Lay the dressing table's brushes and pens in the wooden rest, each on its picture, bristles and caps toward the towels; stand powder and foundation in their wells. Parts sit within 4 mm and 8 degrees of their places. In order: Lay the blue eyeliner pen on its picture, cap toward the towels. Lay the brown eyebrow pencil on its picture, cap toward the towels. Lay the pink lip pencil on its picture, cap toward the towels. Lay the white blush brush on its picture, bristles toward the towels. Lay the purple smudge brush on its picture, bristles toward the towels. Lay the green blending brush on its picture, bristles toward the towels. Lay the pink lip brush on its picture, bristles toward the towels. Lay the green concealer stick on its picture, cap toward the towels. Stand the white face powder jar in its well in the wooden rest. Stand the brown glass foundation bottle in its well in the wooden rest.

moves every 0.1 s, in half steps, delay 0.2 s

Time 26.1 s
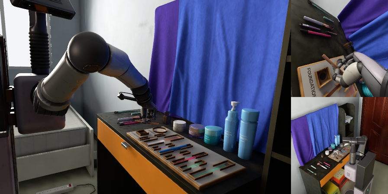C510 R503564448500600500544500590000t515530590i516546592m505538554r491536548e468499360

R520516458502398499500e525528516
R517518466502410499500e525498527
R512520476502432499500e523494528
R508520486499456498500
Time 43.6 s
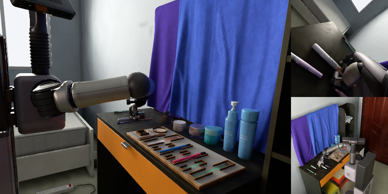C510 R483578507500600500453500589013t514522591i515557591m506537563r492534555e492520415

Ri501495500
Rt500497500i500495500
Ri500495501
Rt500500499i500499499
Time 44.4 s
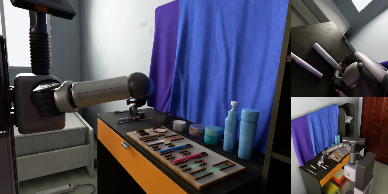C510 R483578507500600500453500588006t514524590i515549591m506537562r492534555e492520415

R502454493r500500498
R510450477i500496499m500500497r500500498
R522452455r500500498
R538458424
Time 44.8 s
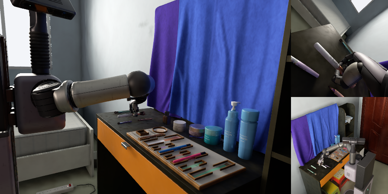C510 R483572506500600500454500589004t514526590i515550591m506537558r492534551e492518414

R551466393i501496498m500500498r500501498
R564478369e495512380
R571488354e488524372
R575496348e479528376
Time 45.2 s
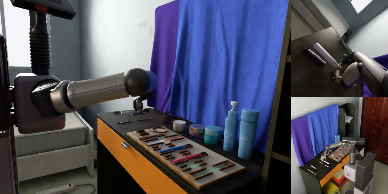C510 R491565492500600501454500589004t514526590i515549592m506537556r492534549e492516402

R576498345e469524384
R576502345e466528399
R577504347
R573512353
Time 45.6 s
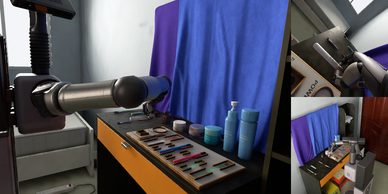C510 R504565465500600501454499589004t514526590i515549591m506537555r492535548e489520380

R565520366
R553524392
R538528424
R523524453
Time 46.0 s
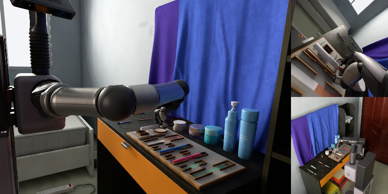C510 R515566442500600501454499589004t514526590i515549591m506537555r492535548e483524365

R510520477
R503512492
hold
hold
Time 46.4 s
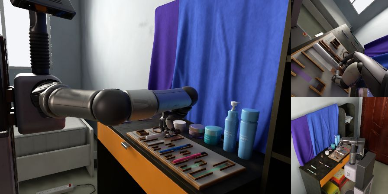C510 R521571431500600500453499588004t514526590i515549591m506537555r492535548e480526362

hold
R498504501
R500508500499498498500
R499514498
R498516501
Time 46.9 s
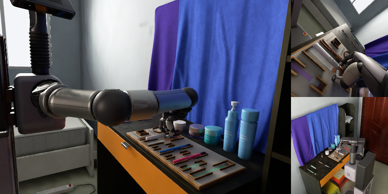C510 R521572431500600500453500589004t514526590i515549591m506537555r492535548e480527362

R498512501500500500500
hold
hold
hold
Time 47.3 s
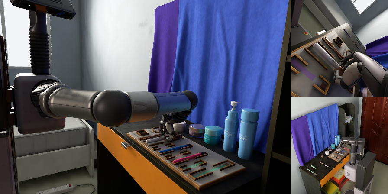C510 R521575431500600500453500588004t514526590i515549591m506537555r492535548e480527362

Rt501503499r500501500
Rt500501500i500499500r500501500
Rt500499500i500501500r500499500
Rt500498500i500502500r500499500
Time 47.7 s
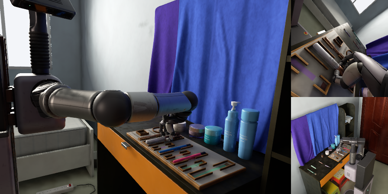C510 R521575431500600500453500588004t514526590i516549591m506537555r492535548e480527362

Rt500497500i500504500
Rt500496501i500504500
Rt500498500
hold
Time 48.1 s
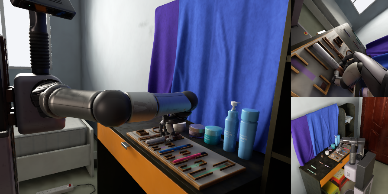C510 R521575431500600500453500588009t514523590i515552591m506537555r492534548e480527362

R498496501
R498488501
R498478501i499502500m500500502r500500501
R496468506m500500504r500499504
R492464512m500500505r500499505
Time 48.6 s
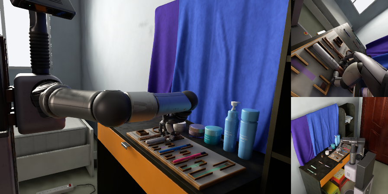C510 R521574431500600500453500588011t514522590i515554592m506537555r492534548e480527362

R476462528m500500505r500500505
R460464547500498500500
R440470572r500500502
R424480593500496500500e516490524
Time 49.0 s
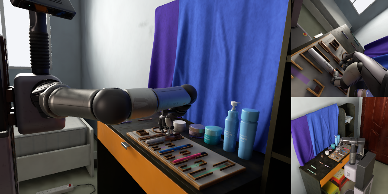C510 R520569433500600500453500588012t514522590i514556592m506537560r492534553e480526362

R411488609500494500500m499500501e522490536
R405494615
R402498618500496500500
R402500618500496500500
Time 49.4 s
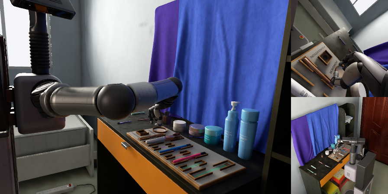C510 R508565447501600500451501587012t514522590i514556592m506537562r492534555e483523366

R402504618501494502500
R403508616e528480592
R410516607502496499500e524486591
R420522594502496499500
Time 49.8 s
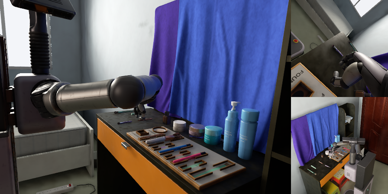C510 R491565468500600499448501586012t514522590i514556592m505537562r492534555e488519378

R440526572
R459528550
R478524526
R489518511
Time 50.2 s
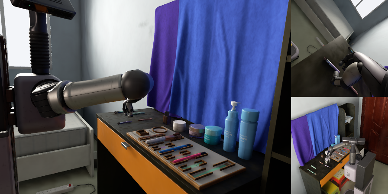C510 R476568485500600499446501584012t514522590i514556592m505537562r492534555e492516394

hold
R498504501500498500500
hold
hold
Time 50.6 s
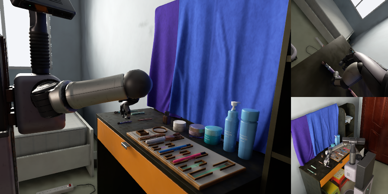C510 R474572489500600500446500584012t514522590i514556592m505537562r492534555e492517398

hold
R498508501t500502500
R498518501t500503499i500497499m500500499
R498526501t500502500i500498500m501500500
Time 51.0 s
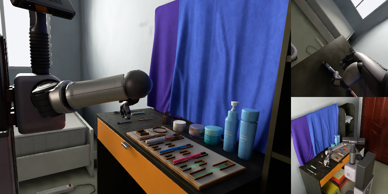C510 R474572489500600500445500584012t514522590i514556592m505537562r492534555e492517398

R498528501t500502499i500498499
R498522501t500500501i500500501m500500501
R498514501t500501500i500498500m499500500
R498508501t500503499i500496499m500500497r500500498
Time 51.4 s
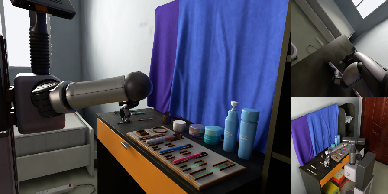C510 R474577489500600500445500584008t514525590i515554591m506536562r492534555e493518398

Rt500499500i500501500m500501500r500500501
Rt500499500i500502500m500500501r500500501
hold
Ri499502501
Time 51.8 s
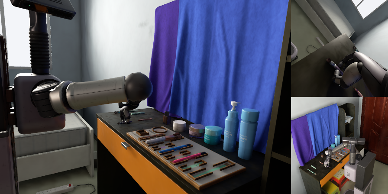C510 R474578489500600500445500584007t514525590i515553591m505537561r492534555e493519398

Rt500503500i500497501
Rt500504500
Ri500496501
Rt500503500i500496500
R500500500i500496500
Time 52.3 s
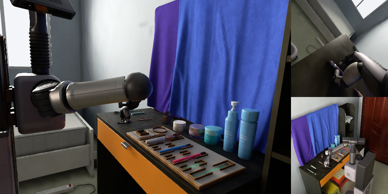C510 R474578489500600500445500584004t514527590i515552591m505536562r492534556e493519398

Rt500502500i500495500
Rt500503500
Rt500499500i500501500
Rt500501499i500499499m500500499r500500499
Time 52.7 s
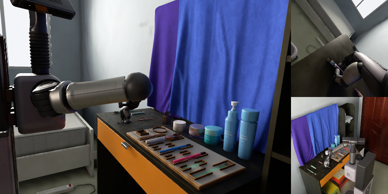C510 R474578489500600500445500584000t514529590i515547591m505536562r492534556e493519398

Rt501503498i501497498m500500497r500500497
R498498501
R498486501m500500497
R498472501500502500500t500503499i500497499m500500497r500500498
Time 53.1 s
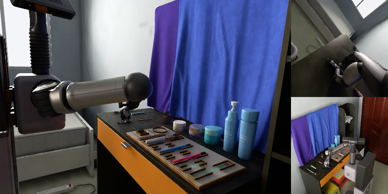C510 R474578489500600500445500584000t515530590i516547591m505536560r492534554e493519398

R499458498500504500500r500500498
R502452495500510500500m500500497r500500498e495484481
R510450481500524500500r500500498
R518454468500542500500
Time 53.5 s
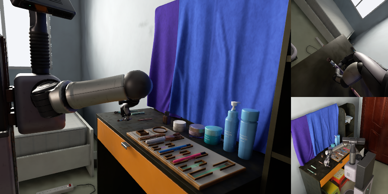C510 R474573488500600500447500585000t515530590i516547591m505536557r492534551e492517398

R529462446500566500500t501504499m500501498r500501498
R538472430500586500500e464466405
R544482419500600500500e459478398
R547492414500606500500e458492405
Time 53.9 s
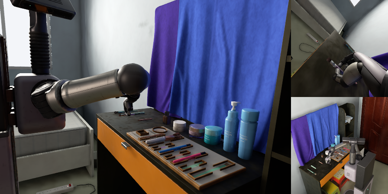C510 R478566482500600500473500596000t515530590i516547591m505537554r492534549e490512389

R547496414500610500500e461502419
R548498413500612500500e466512432
R550498413500612500500
R552500412500612500500
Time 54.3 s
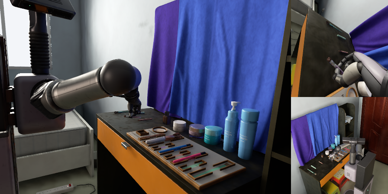C510 R486565466500600500536500593000t515531590i516547591m505537554r492535549e482510372

R552500412499612498500
R550498413497612499500
R552498410497612499500
R552498410498614501500e500500500
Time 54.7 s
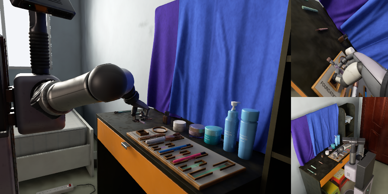C510 R495565450500600501587500550000t515531590i516547591m505537554r492535549e478512363

R552500410498614501500e504500505
R550500411498612501500e506498511
R550504411496612500500e508496510
R548508413496610501500e509496512
